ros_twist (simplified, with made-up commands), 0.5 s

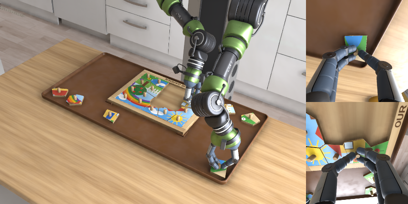R 293 104 43, -7 1 -100, -100 -5 7, 1, tips 0 -11 145, 12 8 147, -12 6 147. L 531 335 34, 0 0 -100, -20 98 0, 4, tips 0 11 145, 12 -10 147, -12 -9 147. Base. Camera 1420 594 963, -68 -40 -61, -53 85 4

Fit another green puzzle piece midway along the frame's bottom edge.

right_twist: {linear: {x: 0.001, y: 0.005, z: -0.003}, angular: {x: 0.00, y: 0.00, z: 0.02}}
right_gripper: {position: 0.000}
right_thumb: {thumb_x: 0.000, thumb_y: 0.000, thumb_z: 0.000}
right_index: {index_x: 0.000, index_y: 0.000, index_z: 0.000}
right_middle: {middle_x: 0.000, middle_y: 0.000, middle_z: 0.000}
left_twist: {linear: {x: 0.002, y: -0.001, z: 0.032}, angular: {x: 0.00, y: 0.00, z: 0.00}}
left_gripper: {position: 0.000}
left_thumb: {thumb_x: 0.000, thumb_y: -0.004, thumb_z: -0.001}
left_index: {index_x: 0.000, index_y: 0.003, index_z: -0.001}
left_middle: {middle_x: 0.000, middle_y: 0.002, middle_z: -0.001}
cmd_vel: {linear: {x: 0.000, y: 0.000}, angular: {z: 0.000}}
